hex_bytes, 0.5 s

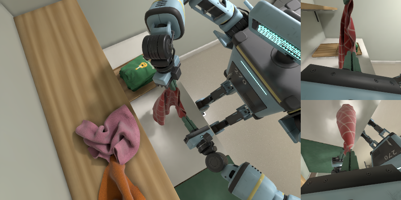R 92 597 276, 34 92 -18, 47 0 88, 2. L 158 727 177, -46 24 85, 88 21 42, 2. Base. Camera 1044, 0 94 35, 100 0 0

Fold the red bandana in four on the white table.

7F781A870B3B82582FFFF8927E46A29535959ABFFF800800800
